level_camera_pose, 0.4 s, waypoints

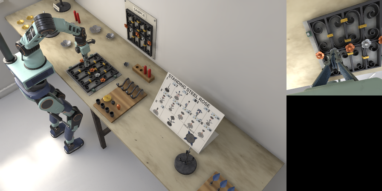R -419 1406 1370, 0 100 1, 67 0 -74, 0. Base. Camera 1468, 0 80 60, 100 0 0
R395851593500600501567500426000 B500500500

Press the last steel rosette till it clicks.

R395855592500600500567500426000
